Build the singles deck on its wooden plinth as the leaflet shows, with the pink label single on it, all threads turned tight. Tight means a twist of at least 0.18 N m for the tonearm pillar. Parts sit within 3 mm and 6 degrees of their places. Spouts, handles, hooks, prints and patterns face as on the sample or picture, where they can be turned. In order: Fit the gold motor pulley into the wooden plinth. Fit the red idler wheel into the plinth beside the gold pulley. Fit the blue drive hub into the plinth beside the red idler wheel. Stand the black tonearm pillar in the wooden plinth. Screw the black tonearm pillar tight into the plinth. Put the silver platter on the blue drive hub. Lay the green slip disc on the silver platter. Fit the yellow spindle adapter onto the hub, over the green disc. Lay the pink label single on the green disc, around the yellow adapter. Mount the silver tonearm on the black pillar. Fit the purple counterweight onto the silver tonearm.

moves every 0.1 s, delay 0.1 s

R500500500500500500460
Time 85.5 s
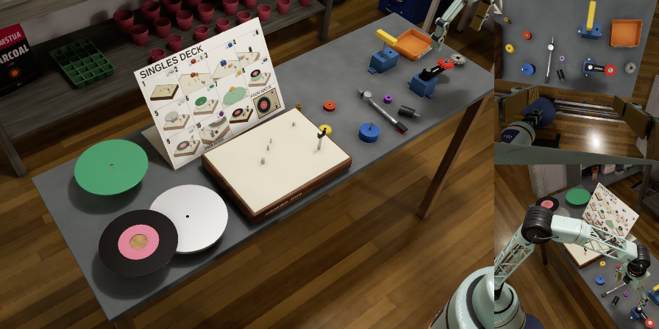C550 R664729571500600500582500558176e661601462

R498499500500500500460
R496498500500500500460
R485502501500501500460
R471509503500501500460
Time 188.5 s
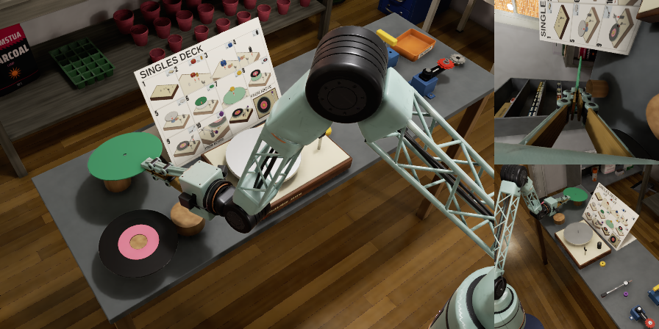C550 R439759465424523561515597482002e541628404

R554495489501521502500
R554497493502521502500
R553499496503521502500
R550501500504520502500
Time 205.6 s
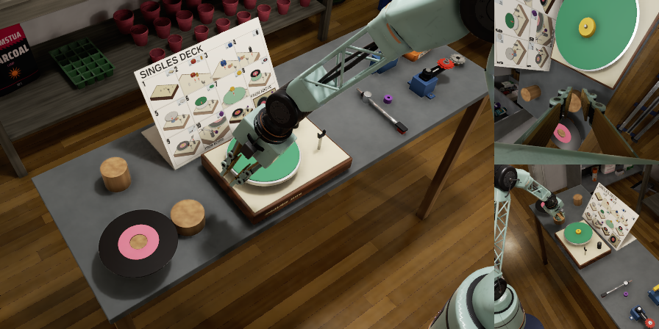C550 R490759456459590517568542440025e592592407

R471505451508500510500
R468503449509499509500
R470506449510499509500
R471509451511499509500
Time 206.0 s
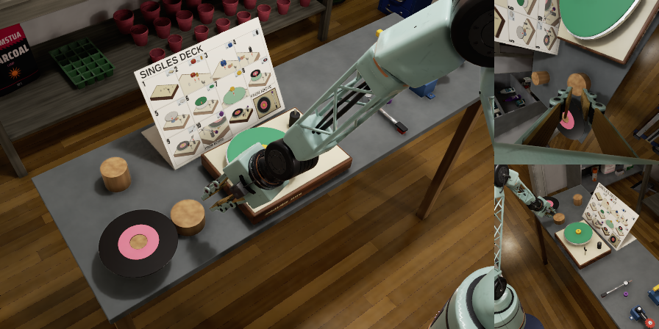C550 R479761437447580528561559447025e584594395

R471509452512499509500
R473510453511498507500
R473512454509497506500
R476513460506496504500
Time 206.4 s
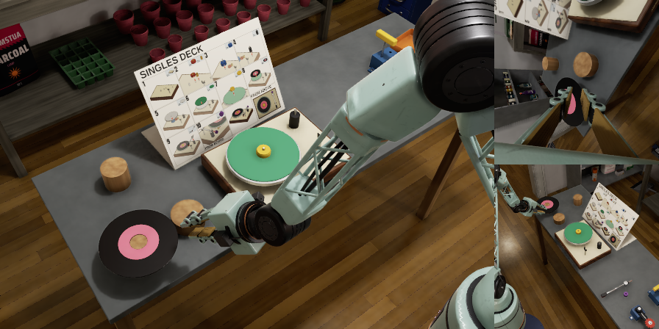C550 R467765417439568540555573458025e569601379

R482512468503496502500
R489509481
R494506490499497500500
R498504497
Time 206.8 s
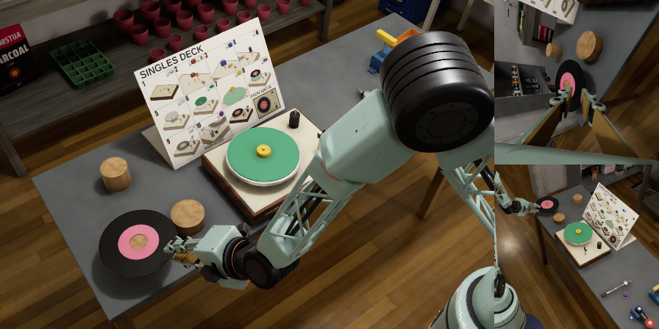C550 R458770404436564543554577465025e560608370

R500502500
hold
hold
hold
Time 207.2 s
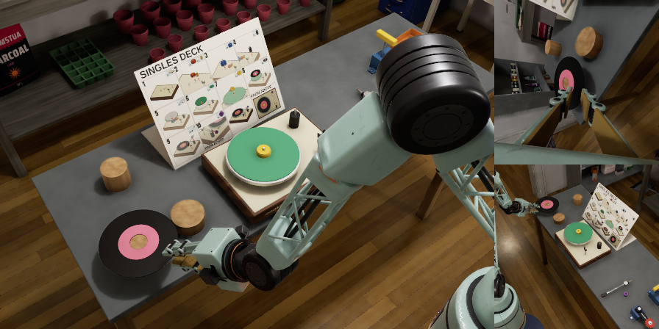C550 R458771403435564541554577466025e559608370

hold
hold
R501505500501500502500
R502509499503500504500
R502513499505500508500
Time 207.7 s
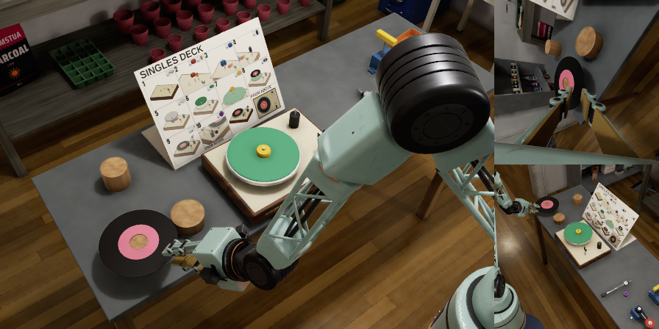C550 R458771404435564541554577466025e558608370

R503513499507501512500
R503515498509500515500
R501516498510500516500
R499515500510500517500
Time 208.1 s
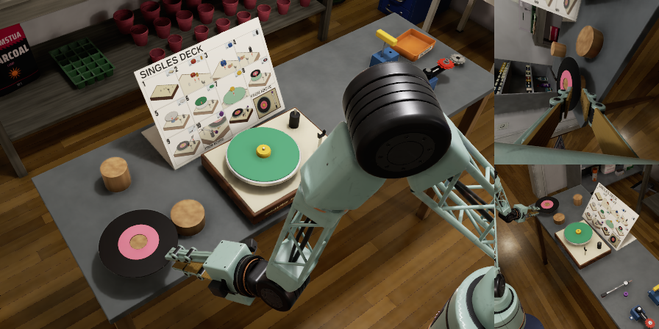C550 R459777403427550546542586473025e547619366

R496514502510501517500
R493512503511501517500
R490509505511501517500
R489507507510500516500
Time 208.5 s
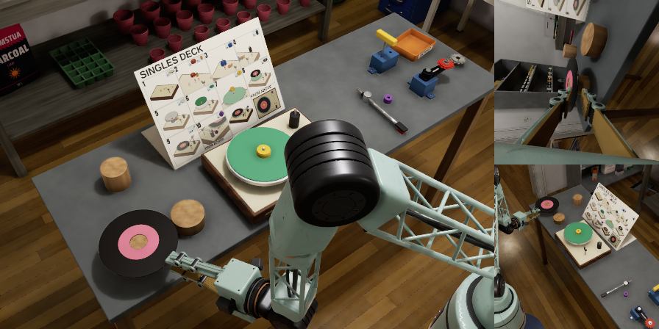C550 R458782403419527551523596485025e528641360

R489504507508500514500
R491502506506500510500
R493501505
R496500503
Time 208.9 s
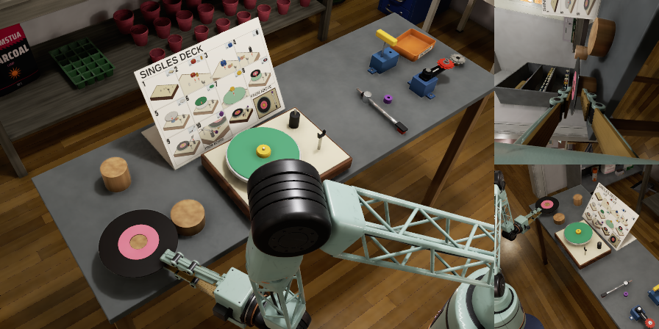C550 R454784406416508553507600496025e516660360

R498500502
R499500500
hold
R500500500500500500475
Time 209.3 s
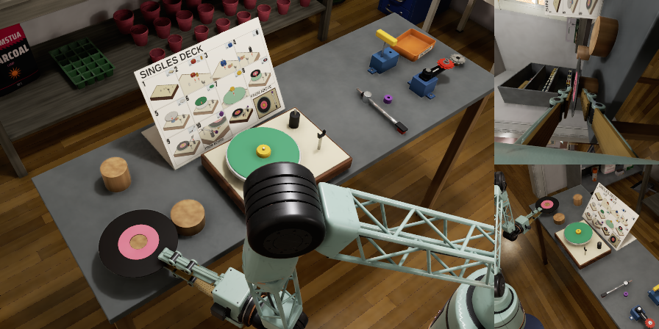C550 R452784407416506553505600497025e515662361

hold
hold
hold
hold
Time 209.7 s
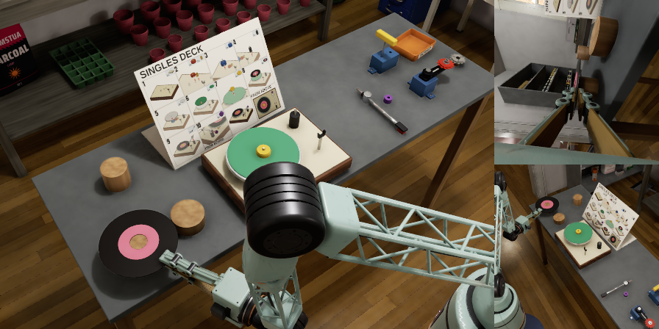C550 R452784407416506553505600497002e515662361

hold
hold
hold
R500501500
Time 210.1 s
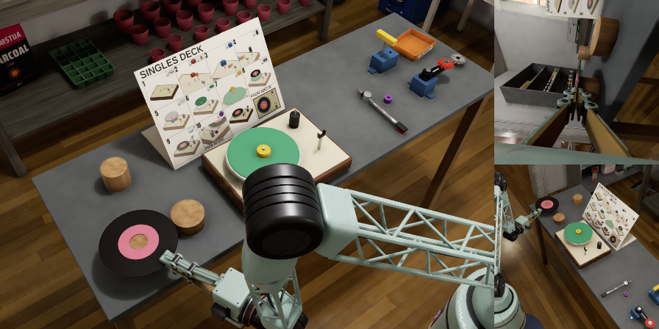C550 R452784407415504553503600498001e514663361

R500499500
R500498500
R500497500
hold
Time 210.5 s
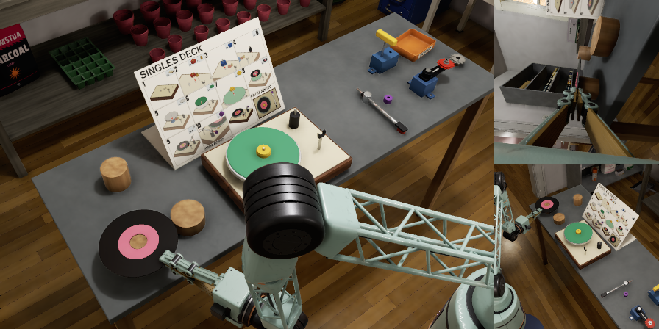C550 R452783407415505553504600498001e515662361

R500499500
hold
hold
R500494500
R501487502500501500500
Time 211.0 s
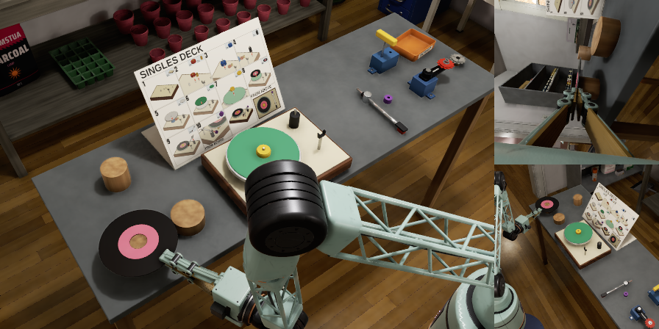C550 R452783407415505553505600497001e515660361

R507479511500503500500
R513478523501506501500
R521480535502511501500
R526483541503516500500
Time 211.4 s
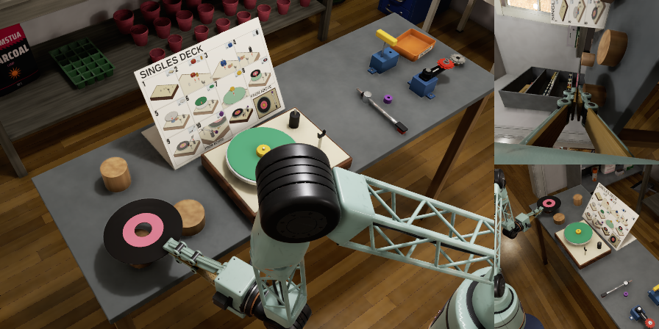C550 R456775413419505558505600497001e519653363

R530485542503520500500
R531487541502521500500
R532490540501521500500
R532491538501521500500
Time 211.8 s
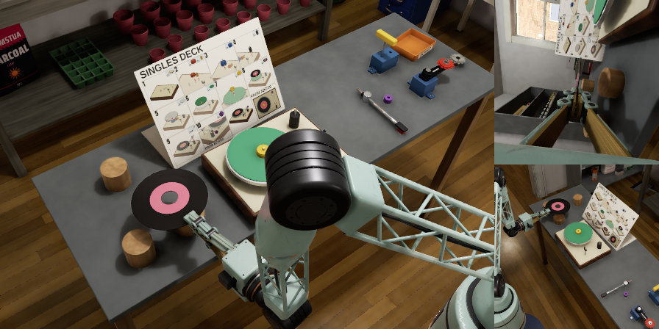C550 R469769430435505576505600499001e523647366

R533492536501521500500
R534492534500521501500
R534492533499521502500
R534493532498520502500
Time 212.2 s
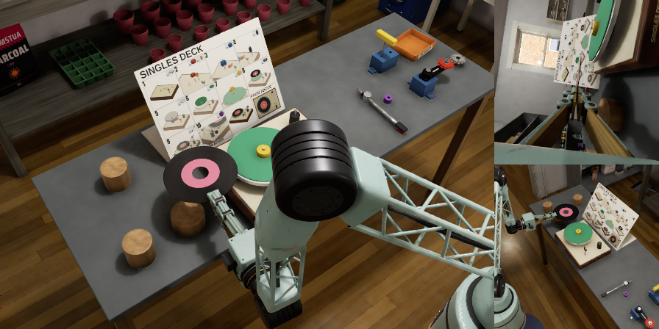C550 R483765444459505591504600497001e525644367

R534494530498520502500
R535495530498520502500
R536496529498520502500
R537497529498519502500
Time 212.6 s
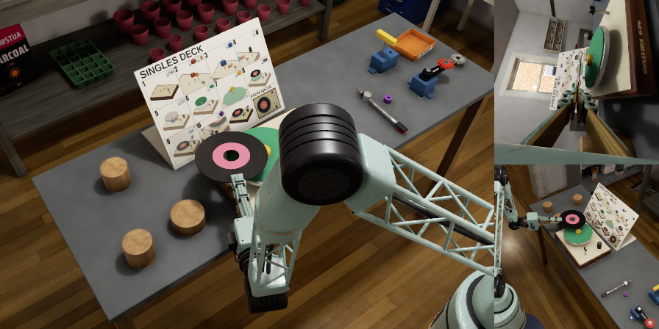C550 R498763456484507598500600493001e527640372

R536499527498514501500
R531501522499510499500
R521502514500506498500
R510503507
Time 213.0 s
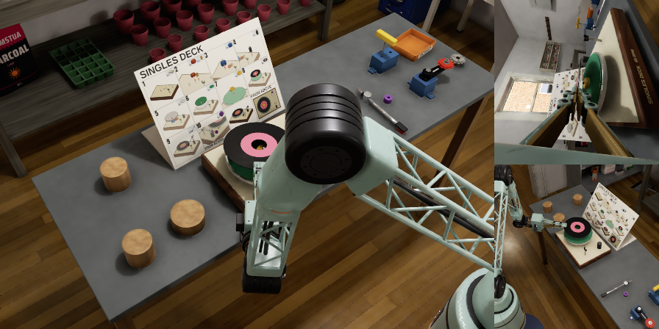C550 R512763466502510599498599490001e530638380

R504503503
R501502501
hold
hold
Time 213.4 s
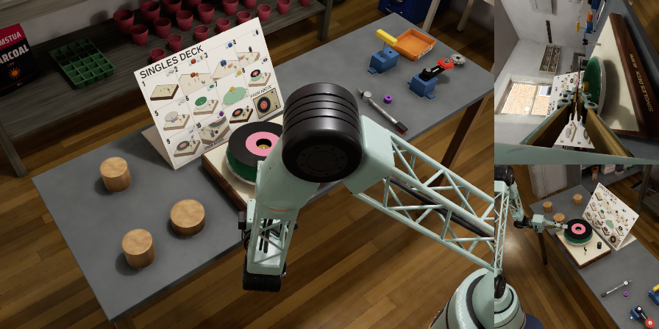C550 R513764467504510599499599490001e529639382

R500500500
hold
R500500500501500499500
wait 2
R501502500
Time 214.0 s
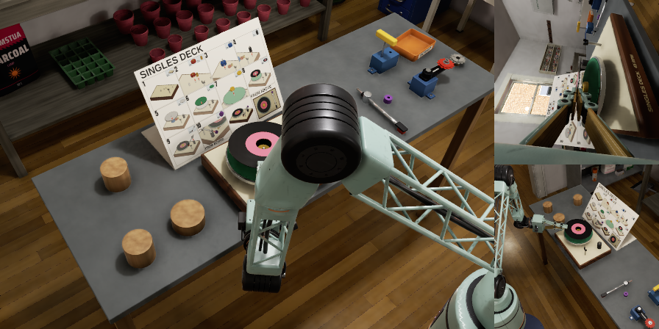C550 R513764467504510599500600490001e529639382

R501504499
R501508499
R500511500
R500512500
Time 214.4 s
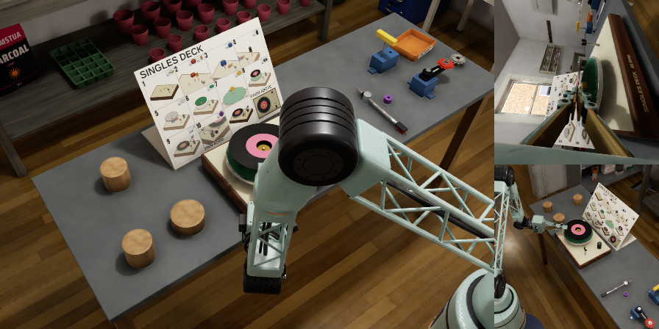C550 R514766467504510599500600490001e528641382

R500511500
R500509500
R500506500
R500503500499500500500
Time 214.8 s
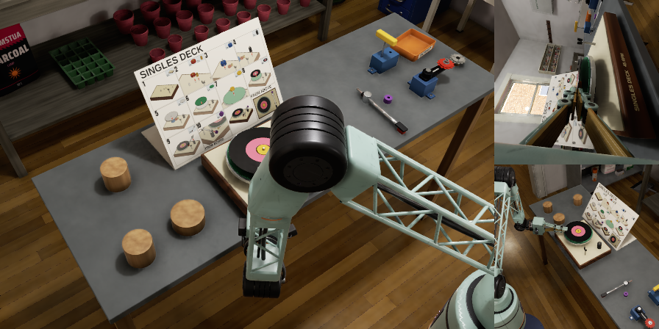C550 R514771467504509599500600491001e524645382

hold
hold
R500499500500500500510
R500498500499500500506
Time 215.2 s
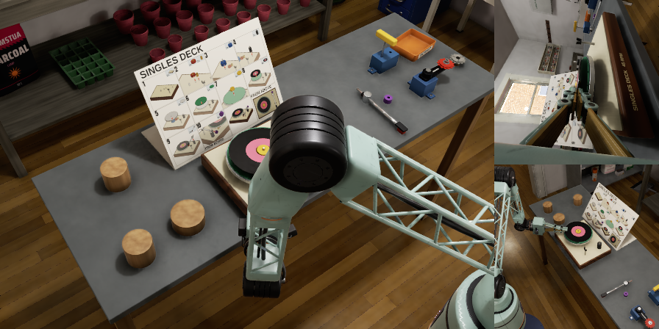C550 R514771467504510599500600490001e524645382

R500497499493500500500
R500498498486500500500
R501497496481500500500
R500498494479500500500
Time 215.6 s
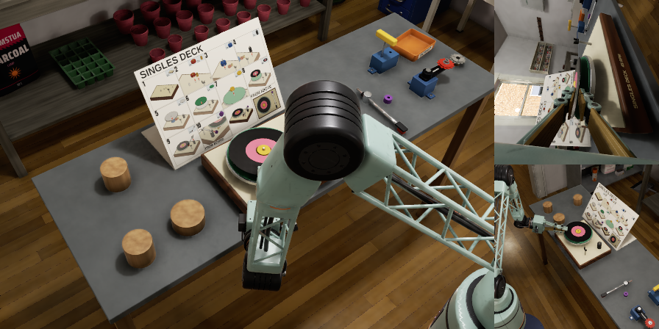C550 R514770467504521598499598479012e530638382

R500498494479500500500
R500497496479500501500
R500497498479500501500
R500498499479500500500
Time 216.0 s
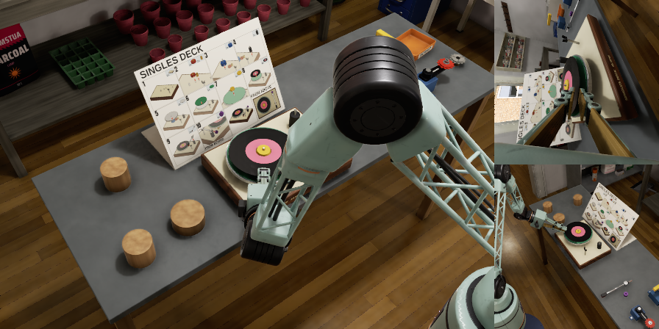C550 R514769465504547588498588453012e546619385

R499500499479500500500
R499502499481500501500
R500504498485499501500
R500505496490499500500
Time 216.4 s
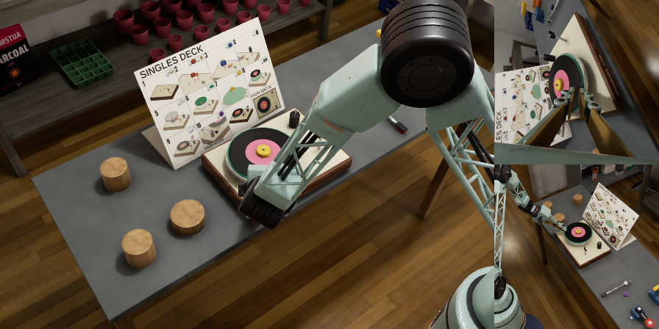C550 R513769464503569573497573431012e562607391

R500504497
hold
hold
hold
